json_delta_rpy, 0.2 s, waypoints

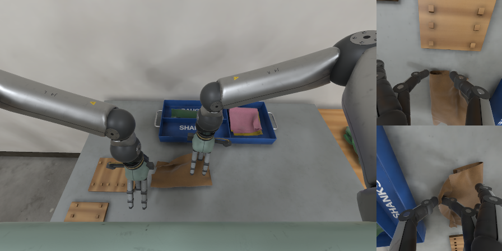R 416 -47 67, 0 6 -100, -99 11 1, 0, tips 0 -10 143, 23 78 145, 0 7 144, -23 83 143. L 323 167 53, -2 0 -100, 100 -5 -2, 41, tips 0 30 145, 23 -103 129, 0 -28 147, -23 -103 129. Base. Head 0 54. Camera 128 1 667, 58 0 -81, 0 -100 0

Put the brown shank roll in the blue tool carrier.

{"right": {"position": {"x": 2.8, "y": -0.5, "z": -9.1}, "rotation": {"roll": 0.0, "pitch": -0.1, "yaw": 0.0}, "thumb": {"thumb_x": 0.0, "thumb_y": 9.5, "thumb_z": -4.0}, "index": {"index_x": 0.0, "index_y": -0.4, "index_z": 0.2}, "middle": {"middle_x": 0.0, "middle_y": -15.5, "middle_z": -7.7}, "ring": {"ring_x": 0.0, "ring_y": 5.5, "ring_z": -4.0}}, "left": {"position": {"x": 0.1, "y": -0.2, "z": 0.0}, "thumb": {"thumb_x": 0.0, "thumb_y": -0.6, "thumb_z": -0.1}, "index": {"index_x": 0.0, "index_y": -0.3, "index_z": -0.2}, "middle": {"middle_x": 0.0, "middle_y": -0.1, "middle_z": -0.1}, "ring": {"ring_x": 0.0, "ring_y": 0.1, "ring_z": 0.1}}, "head": {"pan": -0.1, "tilt": 0.0}}
